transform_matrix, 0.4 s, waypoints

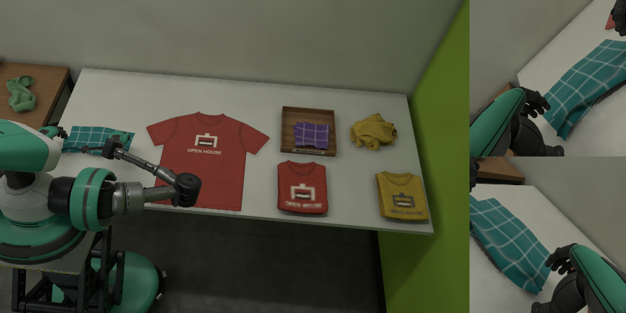R 440 -110 859, 13 2 -99, 97 19 13, 63, tips 15 8 124, 21 86 125, 4 86 125, -13 86 122, -27 87 109. L 433 141 858, 15 -3 -99, -97 18 -15, 63, tips 15 -8 124, 21 -86 126, 4 -86 125, -13 -86 122, -27 -89 109. Base. Camera -512 -664 2262, 57 4 -82, 10 -99 2
right matrix: -0.195 0.972 0.132 0.440 0.981 0.194 0.024 -0.110 -0.002 0.134 -0.991 0.859; gripper: 0.063; thumb: 0.015 0.008 0.124; index: 0.021 0.086 0.125; middle: 0.004 0.086 0.125; ring: -0.013 0.086 0.122; little: -0.027 0.087 0.109
left matrix: -0.182 -0.972 0.147 0.433 -0.983 0.180 -0.029 0.141 0.002 -0.150 -0.989 0.858; gripper: 0.063; thumb: 0.015 -0.008 0.124; index: 0.021 -0.086 0.126; middle: 0.004 -0.086 0.125; ring: -0.013 -0.086 0.122; little: -0.027 -0.089 0.109
base: 0.000 0.000 0.000

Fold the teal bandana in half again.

right matrix: -0.419 0.904 0.083 0.459 0.908 0.417 0.037 -0.108 -0.001 0.091 -0.996 0.896; gripper: 0.064; little: -0.028 0.089 0.109
left matrix: -0.400 -0.912 0.089 0.432 -0.916 0.399 -0.035 0.139 -0.004 -0.096 -0.995 0.893; gripper: 0.064; thumb: 0.015 -0.007 0.124; ring: -0.012 -0.086 0.122
